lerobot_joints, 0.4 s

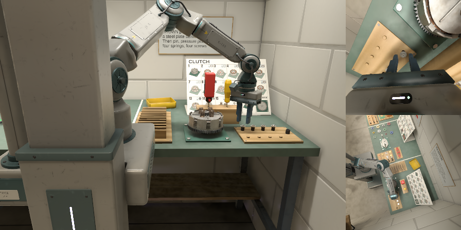R joints 25 58 -52 93 53 57 -52, 348 -477 837, 0 -1 -100, 70 72 -1, 29. Torso joints 499. Base. Camera -573 -177 1155, 95 -2 -31, -1 -100 1
{"j1.pos": 25.2, "j2.pos": 57.8, "j3.pos": -52.3, "j4.pos": 93.1, "j5.pos": 52.8, "j6.pos": 56.6, "j7.pos": -51.5, "grip.pos": 27, "t1.pos": 499.2, "forward.pos": 0.0, "left.pos": 0.0, "turn_left.pos": 0.0}

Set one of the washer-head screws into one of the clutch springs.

{"j1.pos": 26.3, "j2.pos": 59.7, "j3.pos": -50.3, "j4.pos": 92.9, "j5.pos": 54.1, "j6.pos": 54.5, "j7.pos": -52.3, "grip.pos": 27, "t1.pos": 499.2, "forward.pos": 0.0, "left.pos": 0.0, "turn_left.pos": 0.0}
